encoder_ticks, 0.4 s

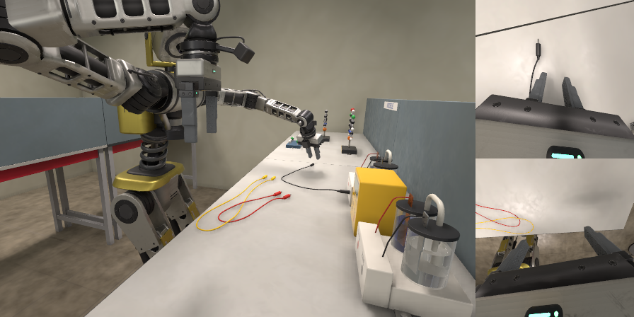R joints 34 108 -13 126 -65 98 -150, 271 -378 287, 0 0 -100, 0 -100 0, 110. L joints 83 52 -99 79 -121 72 -91, 562 413 74, 29 38 -88, 79 -61 0, 32. Torso joints 408. Base. Camera 426 -839 350, -18 95 -23, 98 19 0
2437,3277,1895,3481,1311,3167,346,110,2989,2642,923,2948,668,2864,1009,32,408,0,0,2048

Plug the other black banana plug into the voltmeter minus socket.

2433,3276,1905,3478,1314,3172,346,110,2983,2654,896,2855,674,2846,1049,32,406,0,0,2048
